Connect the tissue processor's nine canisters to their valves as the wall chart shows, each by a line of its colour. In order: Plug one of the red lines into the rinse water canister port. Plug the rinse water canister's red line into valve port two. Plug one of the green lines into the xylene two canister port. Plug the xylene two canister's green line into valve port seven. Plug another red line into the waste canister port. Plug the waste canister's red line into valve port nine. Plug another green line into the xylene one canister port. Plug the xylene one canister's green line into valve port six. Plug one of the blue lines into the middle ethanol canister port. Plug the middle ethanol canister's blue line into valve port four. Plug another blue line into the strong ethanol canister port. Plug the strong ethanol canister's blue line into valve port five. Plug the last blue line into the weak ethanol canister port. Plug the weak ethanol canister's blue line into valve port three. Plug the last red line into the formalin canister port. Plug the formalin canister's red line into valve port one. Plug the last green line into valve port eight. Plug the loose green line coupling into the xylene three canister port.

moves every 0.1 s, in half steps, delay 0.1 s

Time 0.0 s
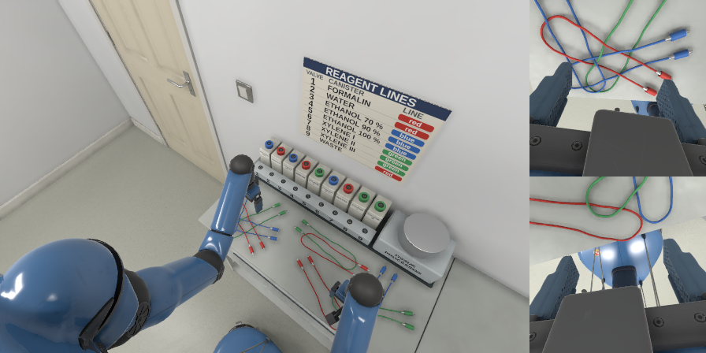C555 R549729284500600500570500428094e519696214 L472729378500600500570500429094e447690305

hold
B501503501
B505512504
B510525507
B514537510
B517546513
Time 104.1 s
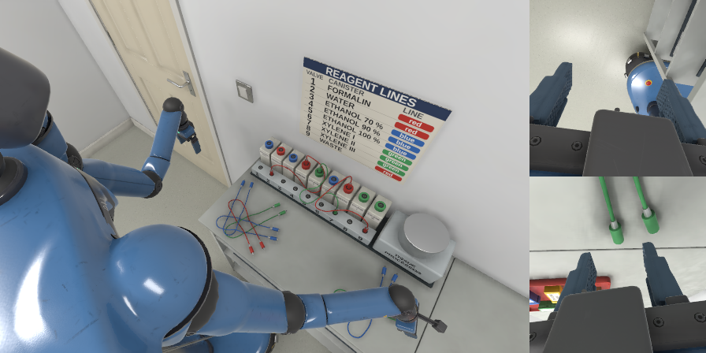C555 R605757274543588482540499592053e502690275 L401729453500600500578500437094e385690378

R500530500500498500500
R498526501
R498522501
R498512501
R500504500
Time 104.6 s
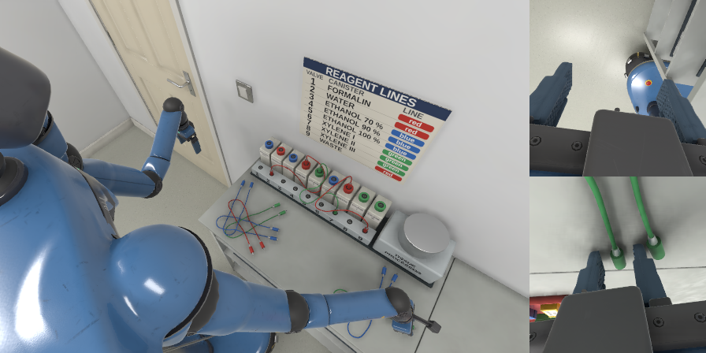C555 R605765274543588482539500592034e504689276 L401729453500600500578500437094e385690378

R500504500500500500466
hold
hold
hold
hold
hold
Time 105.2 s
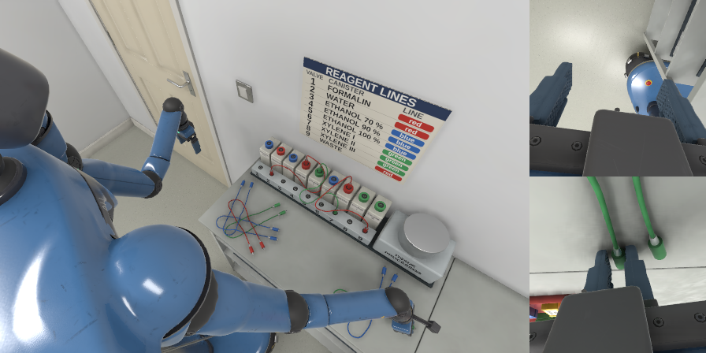C555 R605765274543588482539500592013e504689276 L401729453500600500578500437094e385690378

hold
hold
hold
hold
R500482500507502502500
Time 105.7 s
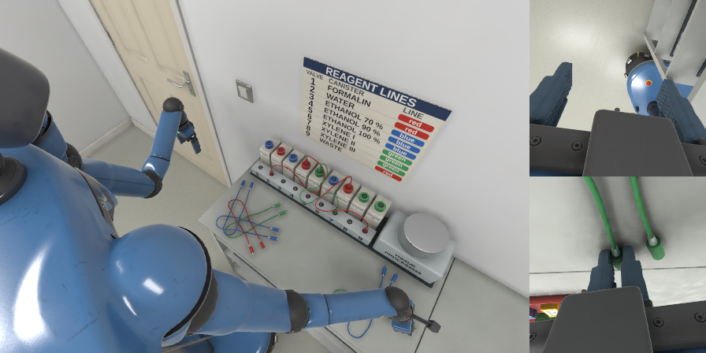C555 R605765274544588482539500592012e504689276 L401729453500600500578500437094e385690378

R499458503518508502500
R492430507535514502500
R479414514551520505500
R469414520562526507500
R462426524568528511500
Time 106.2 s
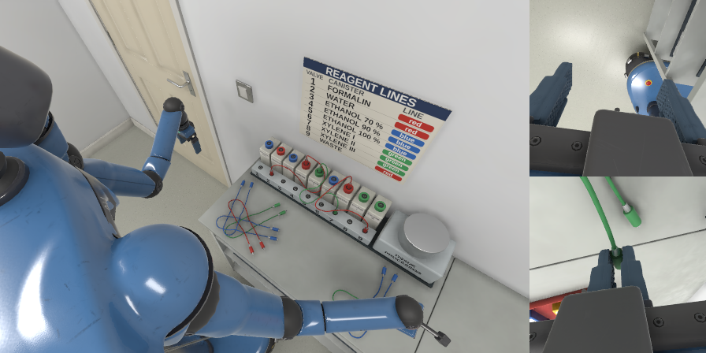C555 R601747277540591509553469579012e498692271 L402729454500600500578500437094e385690378

R463430526569528515500
R465426527571526519500
R465416527570526523500
R466406525568524529500
R471394521564520530500
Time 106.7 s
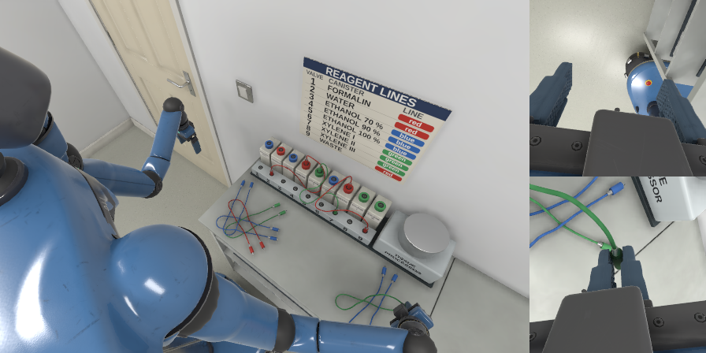C555 R592728284533579551574445538012e495693266 L402729453500600500578500437094e385690378

R476384517560516529500
R483380512550512527500
R490378508543510525500
R493378505539508524500
R493380505536506523500
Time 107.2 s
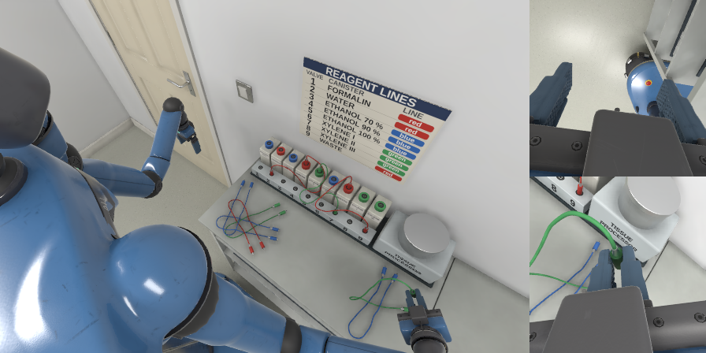C555 R587693287524552582591458500012e501690260 L402729453500600500578500437094e385690378

R493378505536506523500
R495380504536504523500
R495380504536502523500
R493380505534502524500
R493384505532502523500
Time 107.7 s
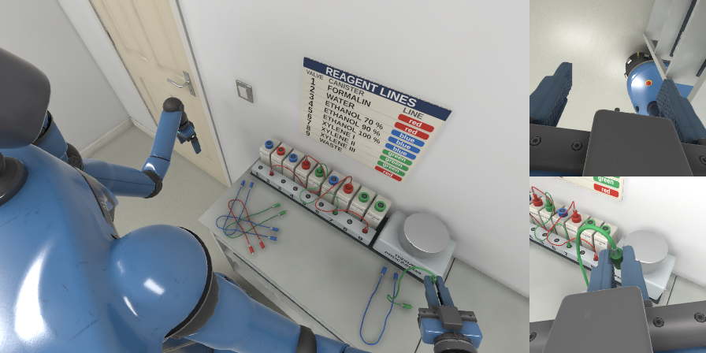C555 R586660288519528594597482486012e510684255 L402729453500600500578500437094e385690378

R491394505531500521500
R486418507525500516500
R477444508517498513500
R472466510511498507500
R470484511506500504500
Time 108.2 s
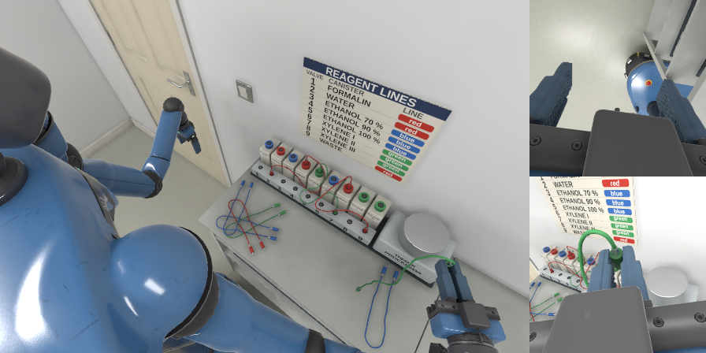C555 R582640290516512598599498485012e513682253 L402729453500600500578500437094e385690378

R468494512
R466498512
R466502512
R468502512
R468502512
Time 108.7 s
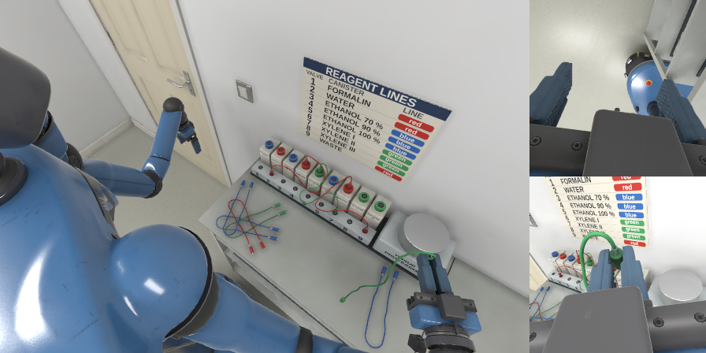C555 R572639294516511598599500484012e506686255 L402729453500600500578500437094e385690378

R466502512
R465504510
R467504510
R468502512
R466502512
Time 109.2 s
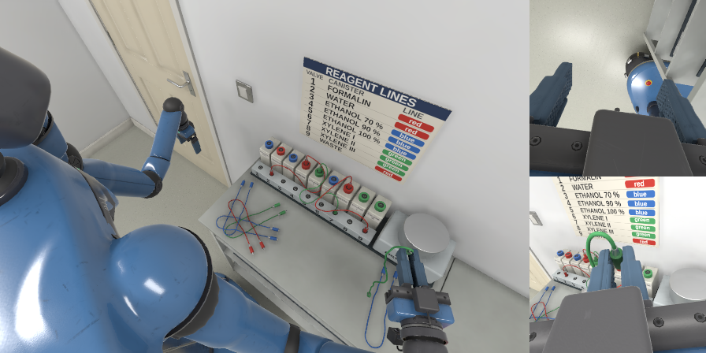C555 R563640297516511598599500484012e500690258 L402729453500600500578500437094e385690378

R466504512
R467502510
R467502510
R468504512
R468510512
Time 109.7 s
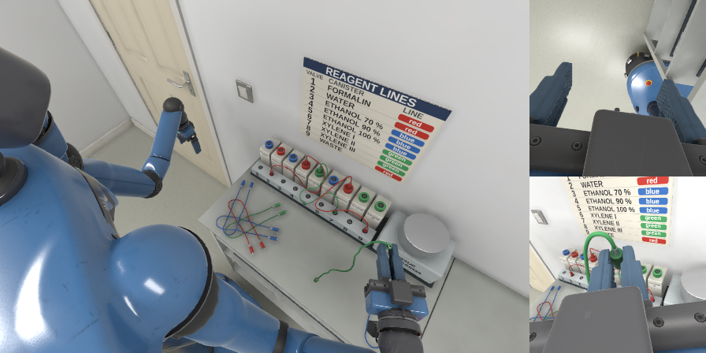C555 R554641300516511598599500484012e493693260 L402729453500600500578500437094e385690378

R472520510
R479540506498502501500
R487560505496502501500
R494580502497502503500
R499590504495504504500
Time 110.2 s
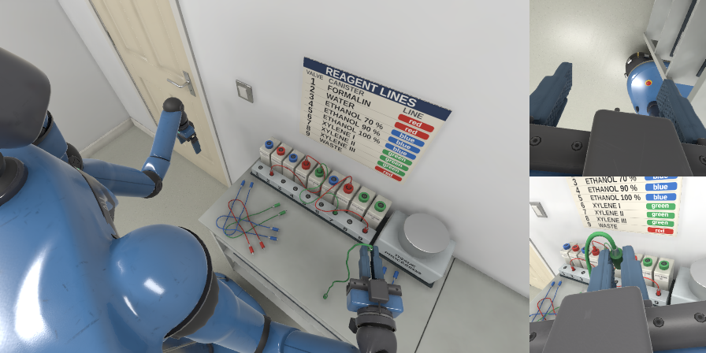C555 R549652302517512598599500483012e483697263 L402729453500600500578500437094e385690378

R509590524491508503500
R518584549487512505500
R527574573486514507500 L500500500
R532566588484516508500
R536562593483518506500
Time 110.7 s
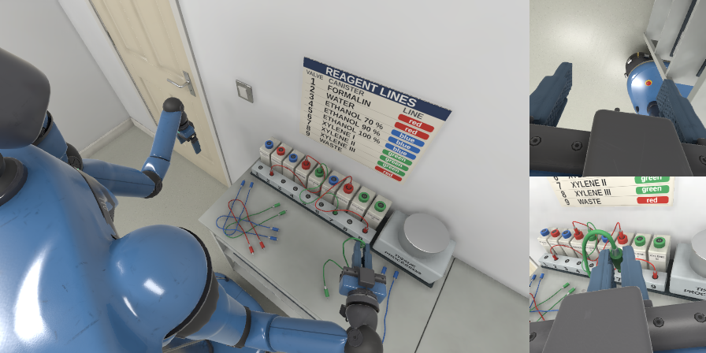C555 R554677317526525593596504472012e469699270 L402729453500600500578500437094e385690378

R537560595485520505500
R537558595487520505500
R536558593487520505500
R537558595487522505500
R535558596489522504500
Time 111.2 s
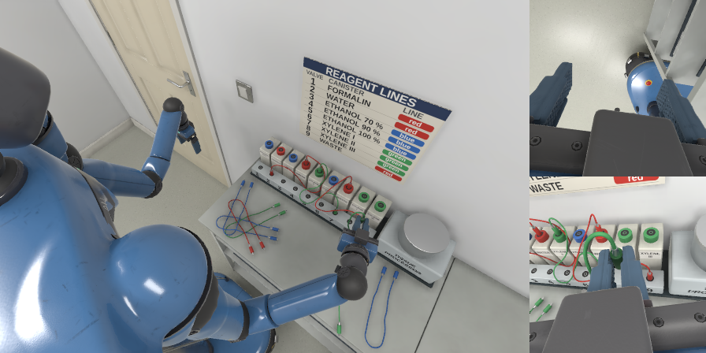C555 R564694343540539583589503455012e469699273 L402729453500600500578500437094e385690378

R535558596491522503500
R536558593491522503500
R537550589492520501500
R536544583494516500500
R539538573496512501500
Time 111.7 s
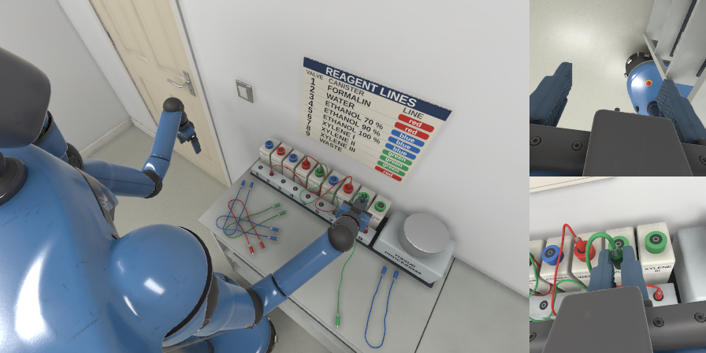C555 R574710368553546571580500440012e477698282 L402729453500600500578500437094e385690378

R540530562
R537520548
R527512535500502500500
R515504518
hold
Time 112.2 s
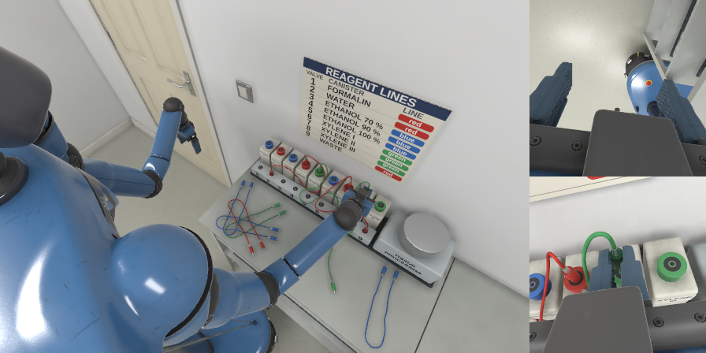C555 R582716379555547568578500437012e486694290 L402729454500600500578500437094e385690378

R500498500
hold
R500500500
R500508500
R500518500
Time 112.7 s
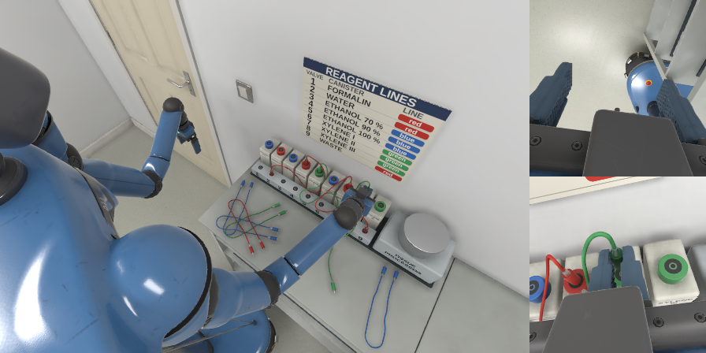C555 R582716379556547569578500437012e486694290 L402729453500600500578500437094e385690378

R500522500
R499520498
R499516498
R499516498
R500520500499500503500
